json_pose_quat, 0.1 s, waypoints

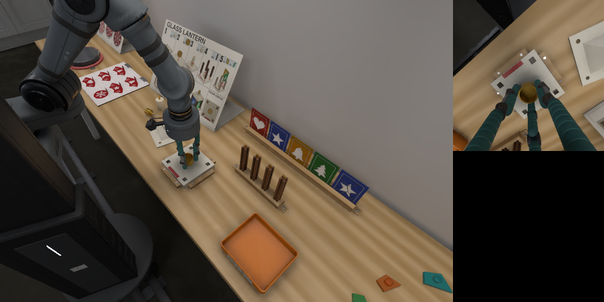R -44 -448 843, 1 0 -100, 90 43 1, 41. Base. Camera -571 -370 1490, 60 -25 -76, -36 -93 2
{"arm": {"position": [-0.044, -0.448, 0.843], "rotation": [0.001, 0.532, 0.847, 0.004], "gripper": 0.041}, "base": [0.000, 0.000, 0.000]}

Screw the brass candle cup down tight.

{"arm": {"rotation": [-0.002, 0.633, 0.774, 0.001], "gripper": 0.031}}
